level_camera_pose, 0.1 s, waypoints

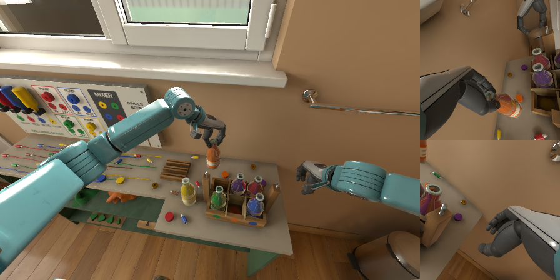R 317 487 290, 0 100 0, 14 0 99, 35, tips 15 22 124, 21 72 125, 4 72 125. L 15 417 422, 1 100 0, -84 1 -55, 18, tips 15 -29 124, 21 -61 126, 3 -62 125. Base. Camera 640, 0 69 72, 100 0 0
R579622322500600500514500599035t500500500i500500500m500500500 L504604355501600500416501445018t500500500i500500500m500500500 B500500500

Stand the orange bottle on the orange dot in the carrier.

R579622322500600500514499599036 L506597351500600500416500446003t502484495i499511496m500505498 B500501500
